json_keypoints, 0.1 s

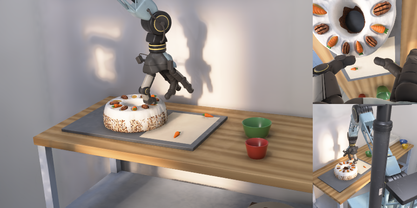R 804 -92 101, 0 0 -100, 100 8 0, 47, tips 0 -37 158, 30 123 159, 0 34 160, -30 124 157. Base. Camera -303 -1434 669, 60 74 -32, 76 -64 -6
{"arm": {"points": [803.9, -92.0, 221.2, 769.9, -94.5, 101.3, 837.1, -89.2, 101.1], "thumb": [0.0, -36.5, 158.0], "index": [30.3, 123.0, 158.6], "middle": [0.0, 34.2, 160.3], "ring": [-30.3, 124.4, 156.9]}, "base": [0.0, 0.0, 0.000]}

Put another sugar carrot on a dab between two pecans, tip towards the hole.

{"arm": {"points": [788.5, -139.5, 207.0, 754.9, -146.2, 87.1, 821.4, -132.7, 86.9], "thumb": [0.0, -36.8, 158.0], "index": [30.3, 124.7, 157.0], "middle": [0.0, 34.4, 160.2], "ring": [-30.3, 124.3, 156.9]}}
